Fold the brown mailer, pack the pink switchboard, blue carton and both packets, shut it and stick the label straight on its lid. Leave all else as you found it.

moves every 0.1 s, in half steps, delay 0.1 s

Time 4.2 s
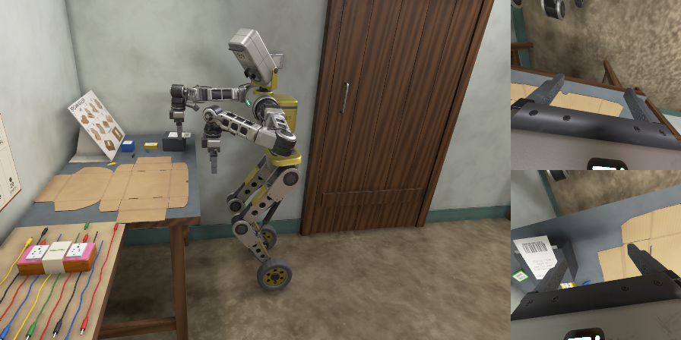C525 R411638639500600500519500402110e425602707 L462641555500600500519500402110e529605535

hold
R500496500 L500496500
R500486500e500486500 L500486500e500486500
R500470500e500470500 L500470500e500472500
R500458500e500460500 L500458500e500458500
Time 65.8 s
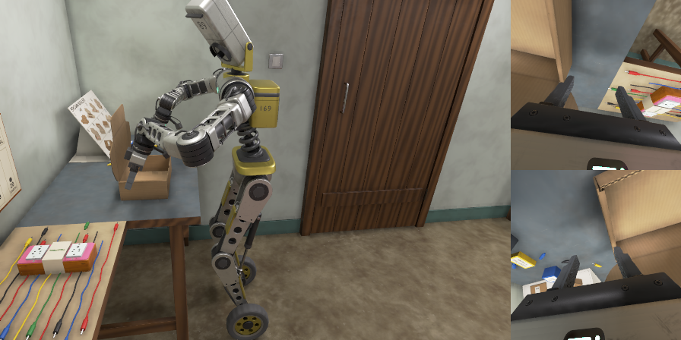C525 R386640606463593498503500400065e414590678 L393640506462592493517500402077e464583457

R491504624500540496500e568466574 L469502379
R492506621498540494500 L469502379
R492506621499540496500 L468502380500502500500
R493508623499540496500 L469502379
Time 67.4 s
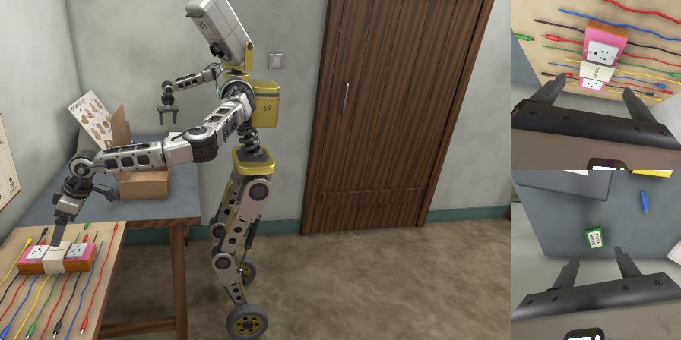C525 R379645705489597521412500453065e452569708 L374641434460591494517500401104e466581456

R500500500
L500500500
hold
L502498499
R502500499
hold
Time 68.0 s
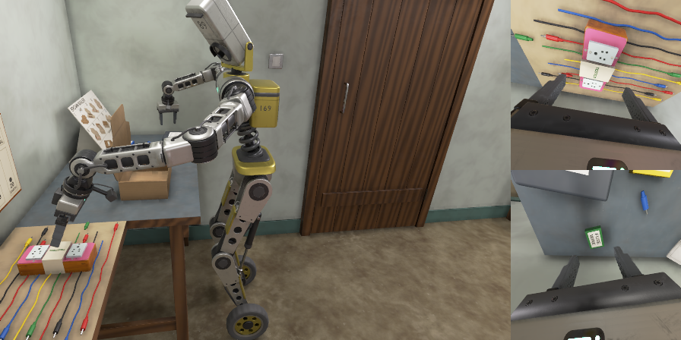C525 R379644705489597522412500453065e452569708 L375640434460591493517500401104e466580456

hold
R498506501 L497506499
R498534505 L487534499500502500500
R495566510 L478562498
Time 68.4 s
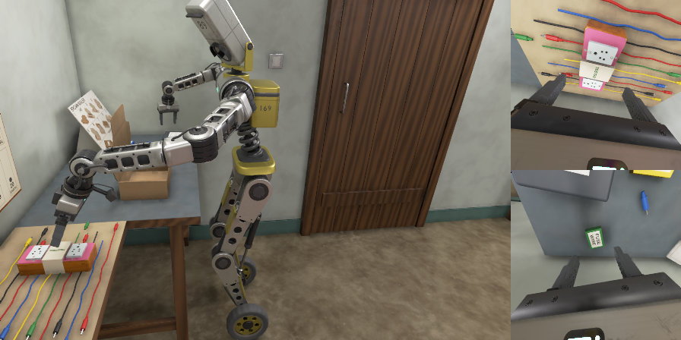C525 R379645705489597522412500453065e452569708 L375641434460591493517500401104e466581456

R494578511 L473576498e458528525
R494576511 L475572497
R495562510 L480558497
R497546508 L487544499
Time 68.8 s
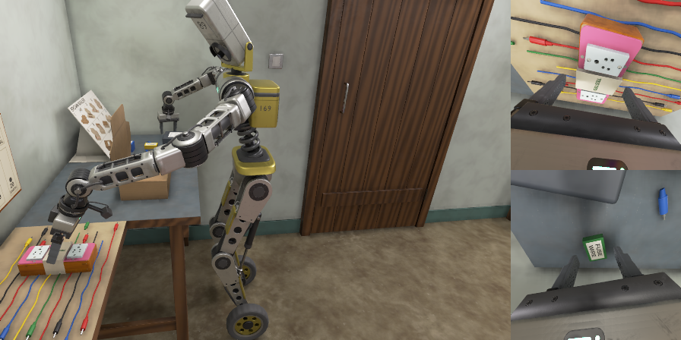C525 R378660708489597521412501453065e448575706 L369655434460591494516500401104e457587461

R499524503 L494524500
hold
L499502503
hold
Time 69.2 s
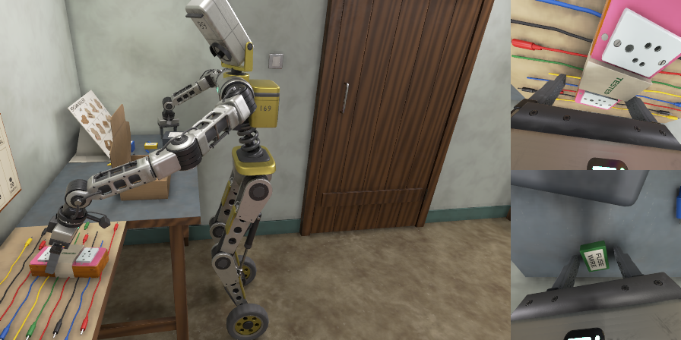C525 R378667708489597522412500453065e446577705 L368661433460592494516500401105e453590464

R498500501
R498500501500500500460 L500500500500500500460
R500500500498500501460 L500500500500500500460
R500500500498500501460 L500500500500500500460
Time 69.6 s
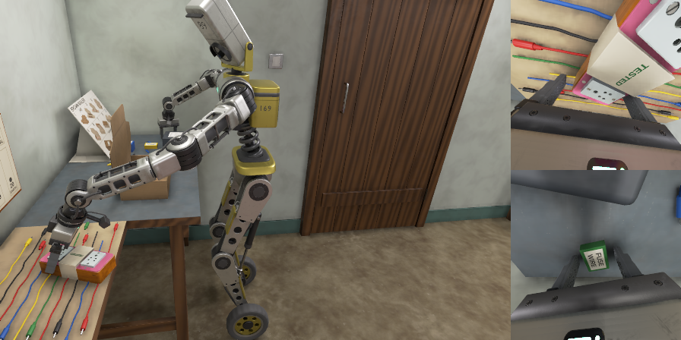C525 R377667709489597522412500453056e446577705 L367662433460591494516500401092e453590465

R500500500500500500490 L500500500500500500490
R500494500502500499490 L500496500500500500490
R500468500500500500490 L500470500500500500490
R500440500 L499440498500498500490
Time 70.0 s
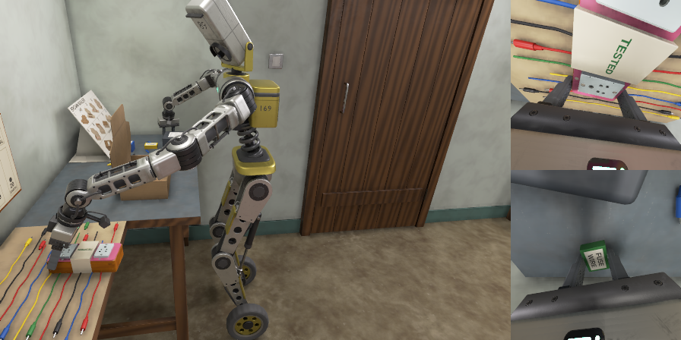C525 R377666709489597521412500453039e446577705 L368661433460592494515500401079e453590464

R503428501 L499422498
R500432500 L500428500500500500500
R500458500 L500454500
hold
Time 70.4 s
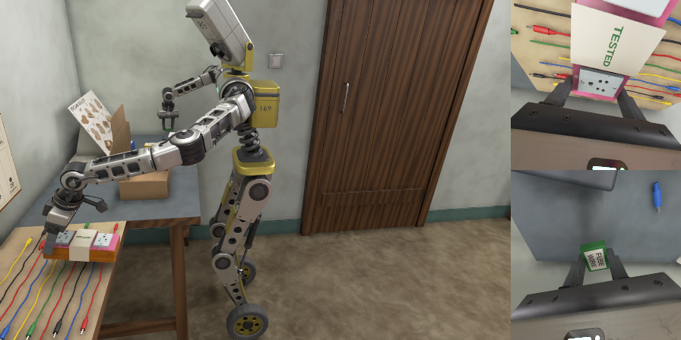C525 R378652709488597521412500453039e450572707 L367647433460591493516500401078e457584461

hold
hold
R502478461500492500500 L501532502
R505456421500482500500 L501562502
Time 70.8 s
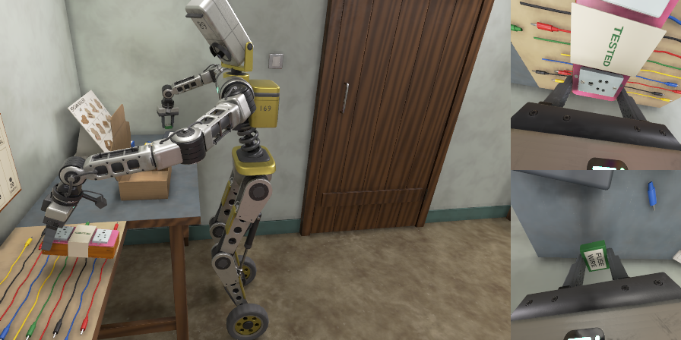C525 R378650708489597521412500452039e450571707 L367646433459591493516500401078e457583460

R505448408502478499500 L500562500
R505450408500478500500 L502542499
R506452407500478500500 L503532501
R506454407500478500500 L500532500
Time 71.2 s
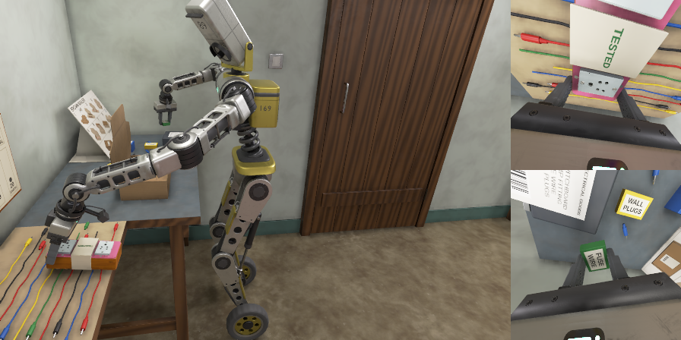C525 R379638687485597519421500438039e451570707 L367658433461592494516500401078e454589463

R506458405499478498500 L499520498
R505466403497478499500e464508491 L500508500499500503525
R506478401498478501500
R505486399500478500500
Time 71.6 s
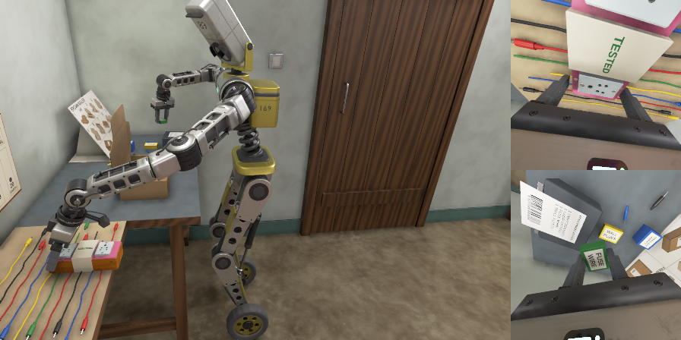C525 R380630666482597516433500426039e445572705 L367661433460592494516500401102e453591465

R506500396499478498500
R505506397500478500500 L504500500
R506510396500478500500 L534500504e538488472
R506510395500478500500 L565500507e573478456
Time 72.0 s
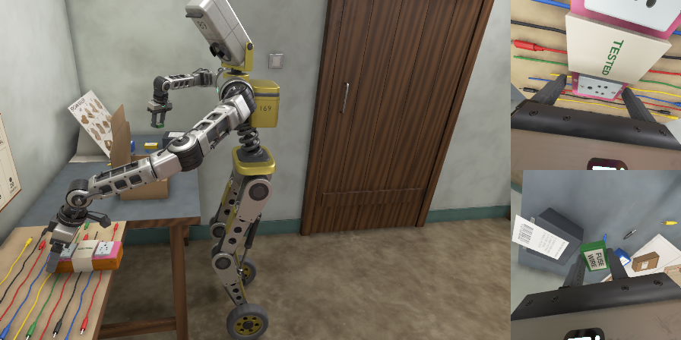C525 R382630643480597513446500416039e433577699 L369661434460591493516500401102e454591464

R508510394498478501500 L582502511
R508510394498476501500e436522435 L576502513
R506510395500476500500 L547500510
R504510395500478500500
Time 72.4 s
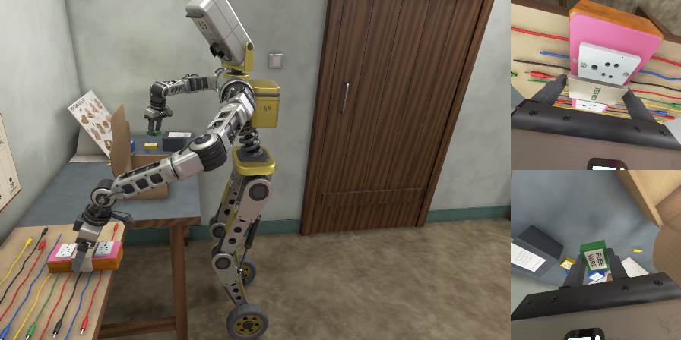C525 R383632620477597509462500407039e418584686 L385662436460591493516499401102e471586456

R506512395500478500500
R508510396500478500500
R508510394498478501500
R506510395498478501500e467508412
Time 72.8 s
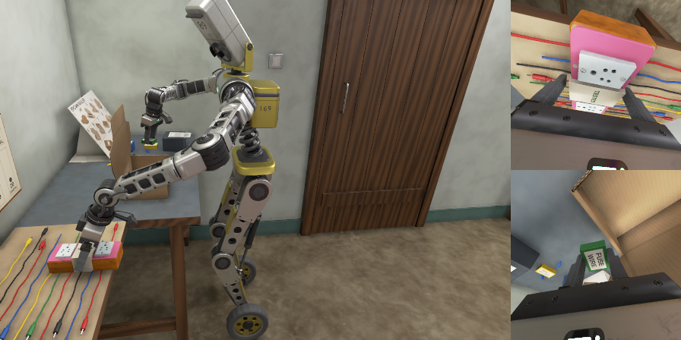C525 R385634597476597506478500402039e406589667 L385662436460591493516500401102e473585455

R506510396498478501500e473504410
R508510394498478501500e479504409
R508510394500478500500
R506508396500478500500
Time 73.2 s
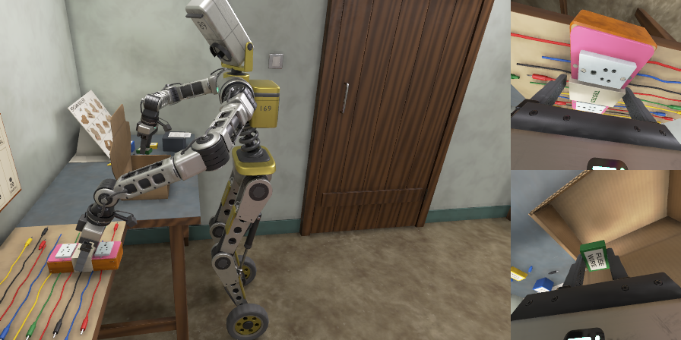C525 R386637573476597501495500400039e400590647 L385662436460591493516500401102e473585455

R506510396498476501500
R506512396498478501500
R502514407498480501500
R495524422498484501500
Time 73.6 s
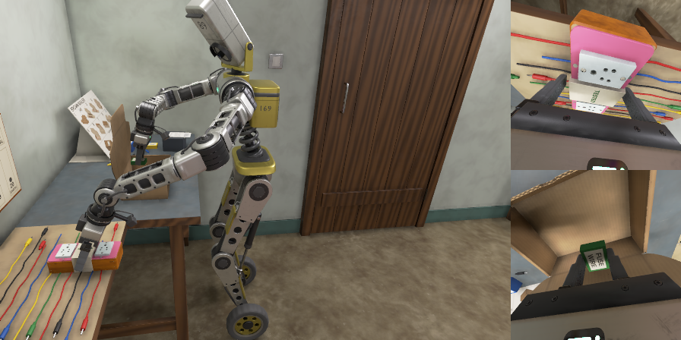C525 R388639550476597497511500401039e400591626 L385661436460591493516500401102e473585455

R481552452500490500500e514510458
R470580478e515522477
R476594494e518536491
R492590501498500501500e518538497
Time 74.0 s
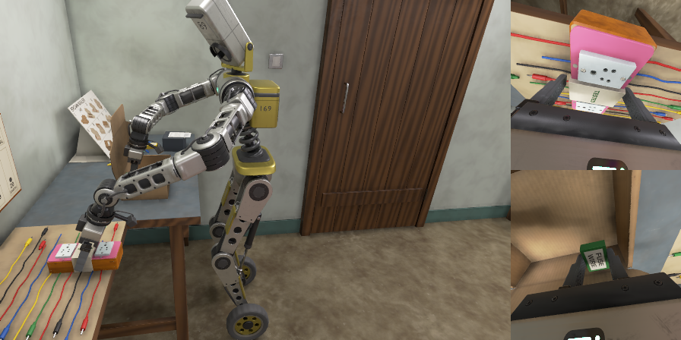C525 R384652541476597496518501402039e403594615 L385662436460591493516500401102e473585455

R499568503
R499542503
R501520502
R500506500500500500510
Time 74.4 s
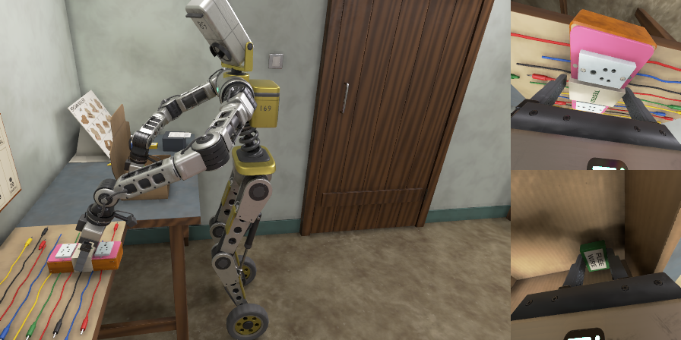C525 R383665541476597496518500402039e407600614 L385662436460591493516500401102e473585455

R500500500500500500506
hold
hold
R501492502
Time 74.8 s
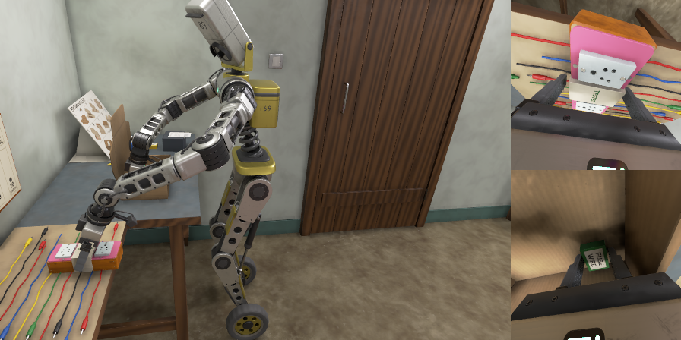C525 R383665541476597495518500402045e407600614 L385662436460591493516500401102e473585455

R510450503
R519404505
R521388511500498500500e475454518
R518400523502494499500e475454529
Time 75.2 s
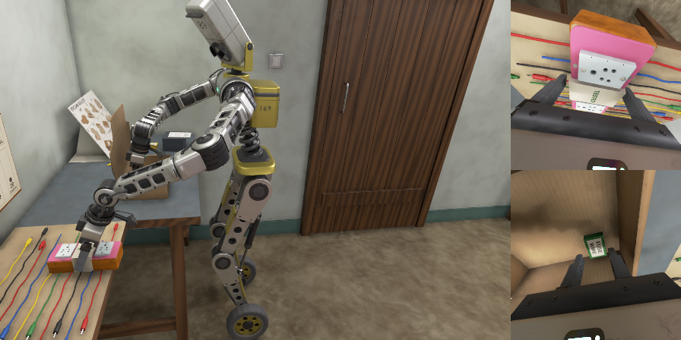C525 R386651542476597495518500402045e404597616 L385661436460591493516500401102e473585455

R504436559502480499500e476470565
R490472594499468498534e481486609
R483492614499462498500
R482498617502460499500
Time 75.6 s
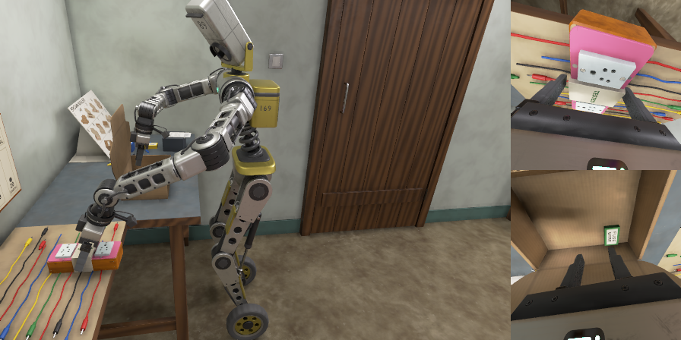C525 R386640557477597491535499406060e399590630 L385662436460591493516500401102e473585455

R483502614502460499500
R483502614500460500500
R483500616500460500500
R482500617502460499500e547476613
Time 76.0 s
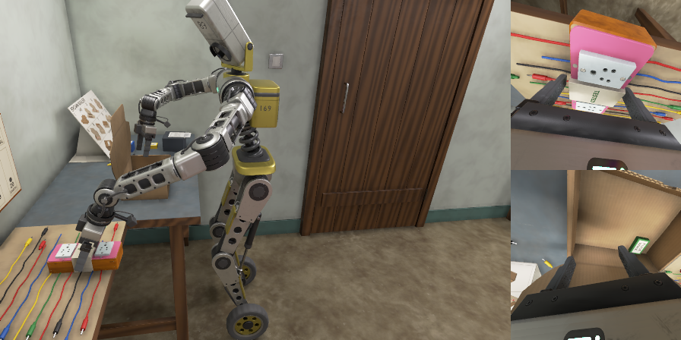C525 R382640582481597484562500421079e402588659 L385662436460591493516500401102e473585455

R482502617502460499500e554472604
R479504616500460500500e557470591
R478504614500458500500e561478579
R476506615502458499500e557480563
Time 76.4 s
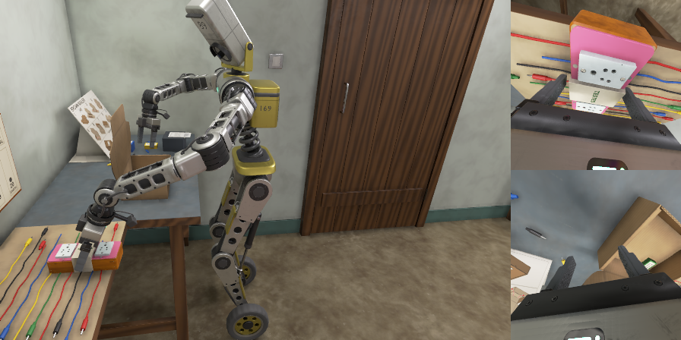C525 R377640608486597479583500444079e414582682 L385662436460591493516500401102e473585455

R475508615502458499500
R473508616500458500500
R473508616500458500500
R473508618501458502500
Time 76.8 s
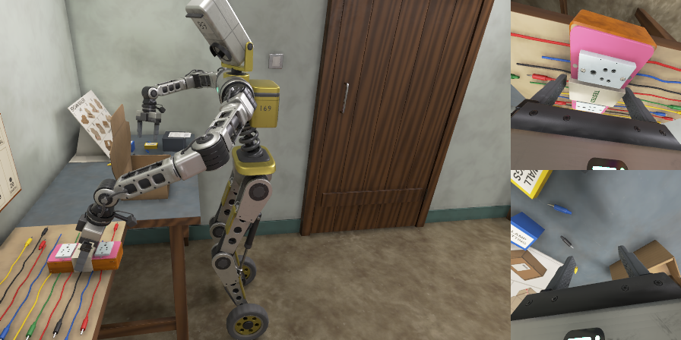C525 R372642634494597476596499472079e426578695 L385662436460591493516500401102e473585455

R473508616501458502500
R473508616502458499500
R475508615502458499500
R475508606501462502500
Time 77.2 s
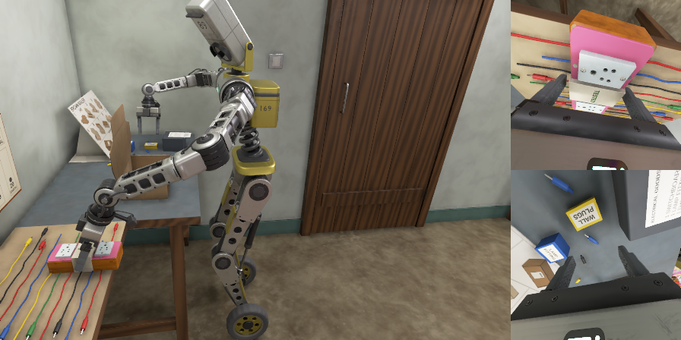C525 R366643660502597476600499504079e431577698 L385661436460591493516500401102e473585455

R484506564501476502500
R495502519
hold
hold
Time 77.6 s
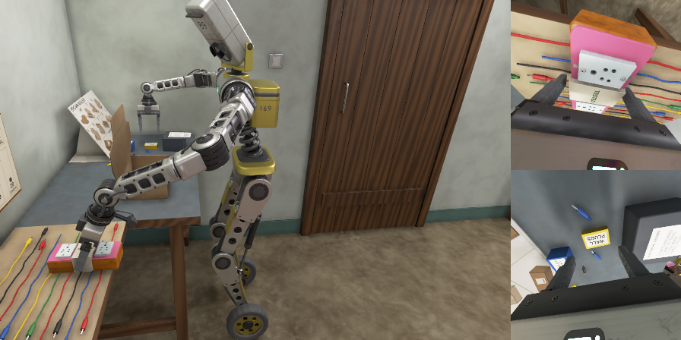C525 R363644671504597476598500518079e430578697 L385662436460591493516500401102e473585455

R500500500
hold
R499518498 L500500500500500500460
R498550494e493510492 L500500500500500500460
R498574490e486518486 L500500500500500500460
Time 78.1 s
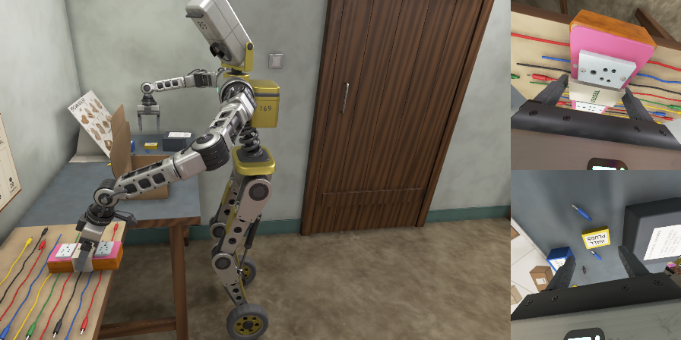C525 R363646671504597476598500518079e430578697 L385661436460591493516500401081e473585455

R499578487 L500500500500500500490
R502570488 L500500500500500500490
R503556490 L500500500500500500490
R502536493
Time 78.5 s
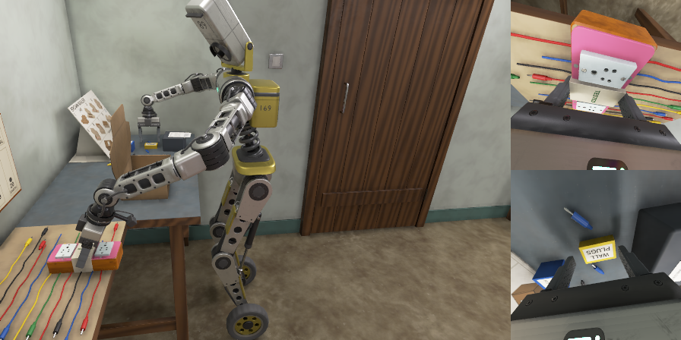C525 R363662668504597476598500518079e427583694 L385661436460591493516500401078e473585455

hold
hold
R501500502500500500460
R500500500500500500460
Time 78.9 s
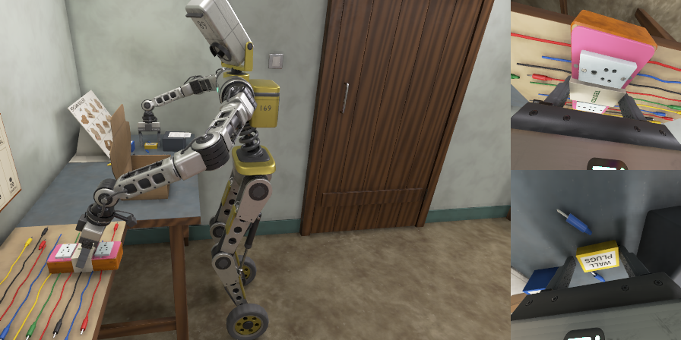C525 R363666668504597476598500518079e426585693 L385661436460591493516500401078e473585455

R500500500500500500460
R500500500500500500490
R500494500500500500490 L500496500
R500468500500500500490 L500470500
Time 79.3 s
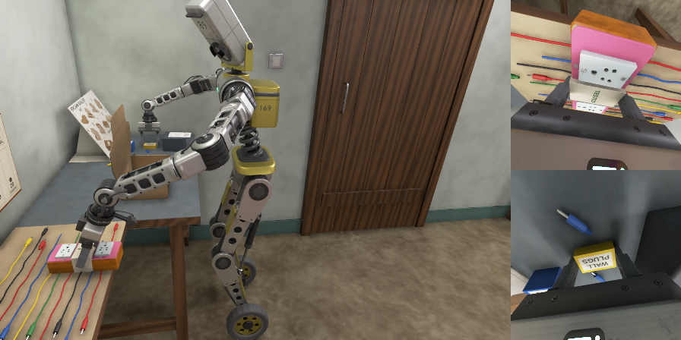C525 R363666668504597476598500518063e426585693 L385661436460591493516500401078e473585455

R500440500 L499438498
R500426500 L499422498
R500430500 L501428502
R500458500 L501456502
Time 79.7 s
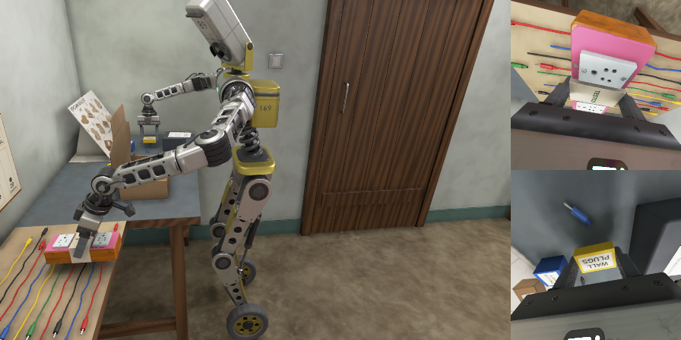C525 R363655668504597476598500518063e429581695 L385651436460591493516500401078e475581454

L500484500
R500500500
hold
L503498507500502500500
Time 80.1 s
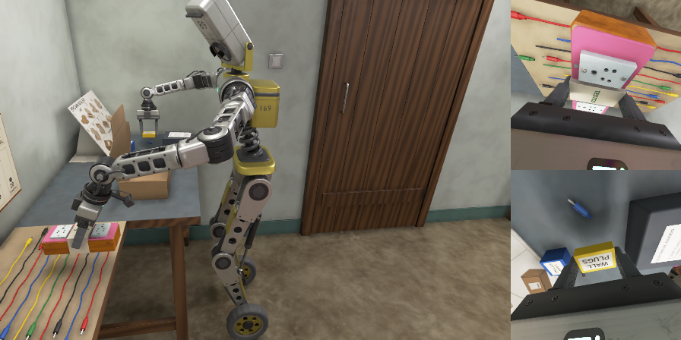C525 R363650668504597476598500518063e429580696 L385645436460591493516500401078e476579453

L521490541500516500500
L539482577500530500500
L549478592500534500500
L549478597502536499500
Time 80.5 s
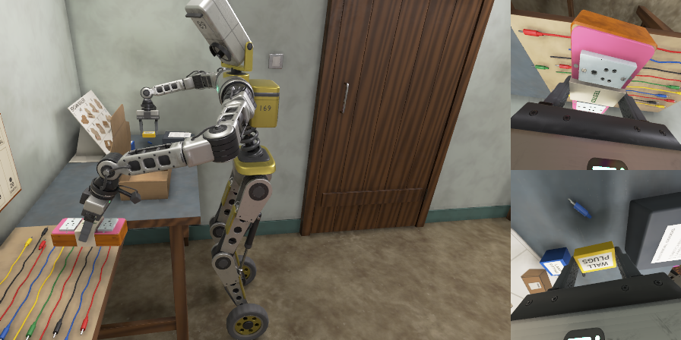C525 R363650668504597476598500518063e429580696 L389644445459591498504500400078e482577452

L549480597502538499500
L549480597500538500500
L547478598500536500500
L545480598502536499500
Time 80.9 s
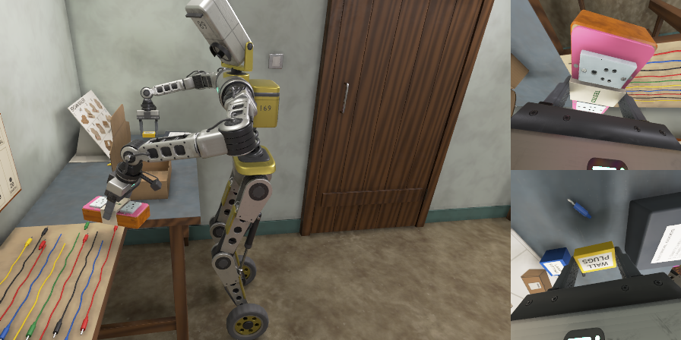C525 R363650668504597476598500518063e429580696 L400639466460591509477499403078e491572451

L536484602502538499500
L524488604500538500500
L508490608500538500500
L498494610500538500500
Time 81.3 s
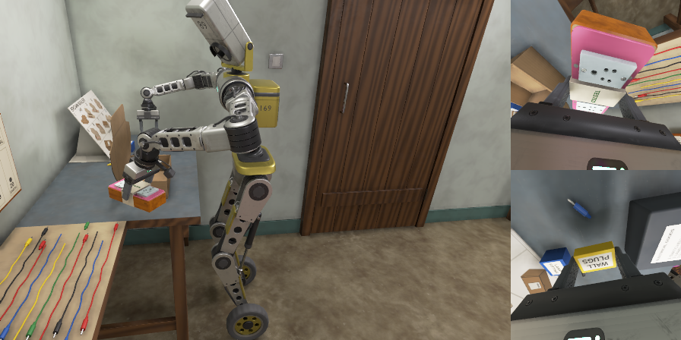C525 R363650668504597476598500518063e429580696 L408636488464591520451500413078e493571451

L490496611500538500500e429534506
L486498611502538499500e418532511
Re498494501 L484498607502536499500e413534519
L484498607500536500500e411538526
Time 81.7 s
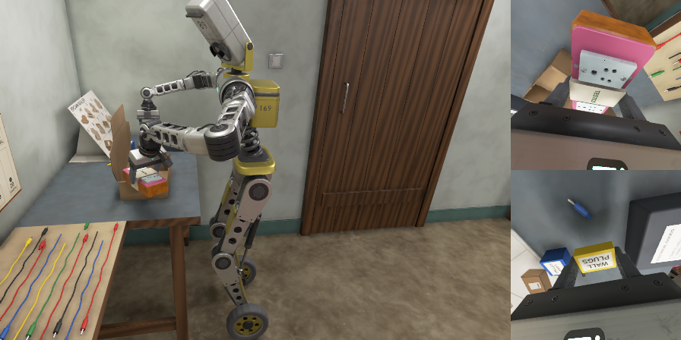C525 R363650668504597476598500518063e429580696 L406635512472592529428500431078e478578453

L484498607501536502500e410530533
L485498609503536501500
L485498609502536499500
L484500607500536500500
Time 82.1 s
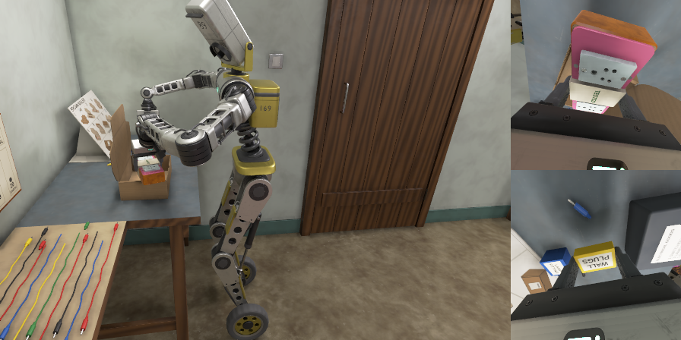C525 R363650668504597476598500518063e429579696 L403635536481591536411500454078e458585460

L485504605501534502500
R502498493500504500500 L488514595501532502500
R510492460500518500500 L492548561500522500500
R519486422500532500500 L497582525
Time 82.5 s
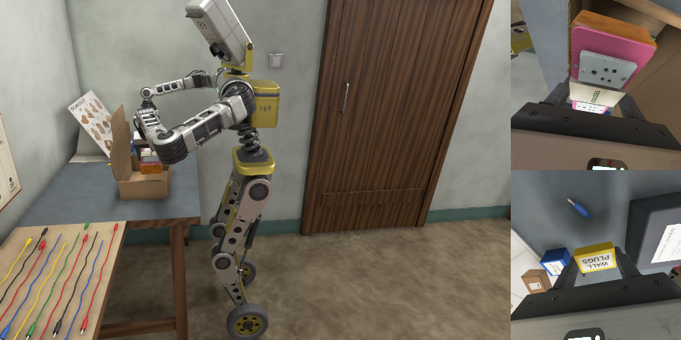C525 R363650667504597476599500517063e429579696 L399637559491591540402500479078e440591475

R522484403500538500500 L500594504
R524484402498540501500 L501586497501500502500
R525484404497542499500 L501562497e509520505
R525484404499542498500 L501538497
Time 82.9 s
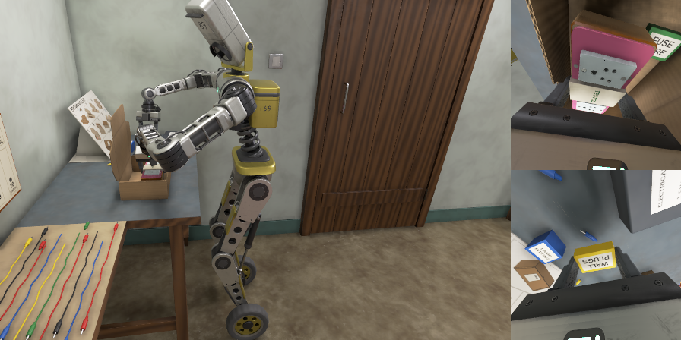C525 R368647648497597476599501490063e430578697 L399655563493591540402500483078e440599479

R522482403500540500500 L499516498
R522484403500540500500 L500506500500500500510
R522484403497542499500e458506465 L500500500500500500508
R524486402497542499500 L502494499
